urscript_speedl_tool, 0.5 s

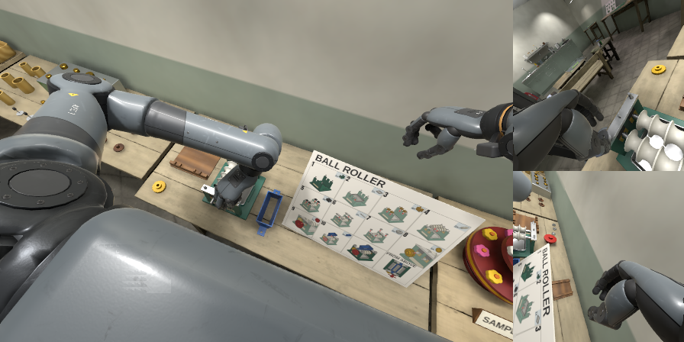R 374 398 292, 1 100 0, -29 0 96, 21, tips 17 28 123, 25 66 125, 6 65 125, -13 40 67. L -72 583 250, -2 100 2, 76 0 64, 34, tips 17 -22 124, 26 -72 124, 6 -72 125, -13 -40 67. Base. Head 22 60. Camera 1546, 0 87 50, 100 0 0

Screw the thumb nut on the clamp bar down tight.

speedl(in_tool([-0.002, -0.002, -0.002, 0.00, 0.00, 0.00]), a=5) # right
rq_move(198) # right
set_thumb([0.000, 0.000, 0.000]) # right
set_index([0.000, 0.000, 0.000]) # right
set_middle([0.000, 0.000, 0.000]) # right
set_ring([0.000, 0.000, 0.000]) # right
speedl(in_tool([-0.060, 0.012, 0.024, -0.02, -0.02, 0.00]), a=5) # left
rq_move(164) # left
set_thumb([0.000, 0.000, 0.000]) # left
set_index([0.000, 0.000, 0.000]) # left
set_middle([0.000, 0.000, 0.000]) # left
set_ring([0.000, 0.000, 0.000]) # left
set_base([0.000, 0.000, 0.000])
set_head([0.00, 0.00])
